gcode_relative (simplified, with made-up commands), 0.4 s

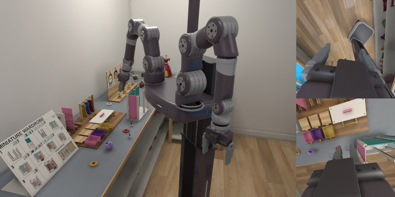R 147 -558 285, 24 -17 -96, -67 -74 -3, 26. L 43 375 290, 0 0 -100, 33 -94 1, 94. Base. Camera 616 983 867, -38 -85 -38, -91 41 -1

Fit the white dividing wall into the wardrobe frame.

T1 G91 G1 X97.0 Y12.7 Z11.9 A1.6 B-0.3 C1.6 S26.1
T2 G91 G1 X0.4 Y0.1 Z0.0
